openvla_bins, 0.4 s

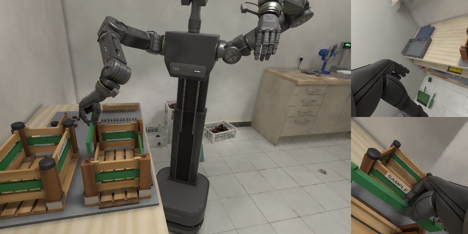R -296 17 707, -7 90 43, -98 3 -21, 4, tips 12 30 105, 20 46 106, 6 47 105, -9 36 47, -18 35 43. L 253 -193 621, -7 90 42, 27 -39 88, 81, tips 13 10 103, 18 -89 104, 3 -90 105, -11 -90 102, -24 -88 86. Base. Camera 570, 7 -90 -42

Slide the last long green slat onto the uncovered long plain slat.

127 130 129 127 128 128 0 128 128 128 128 128 128 128 128 128 128 128 128 128 128 128 127 127 129 128 128 128 255 128 128 128 128 128 128 128 128 128 128 128 128 128 128 128 128 128 128
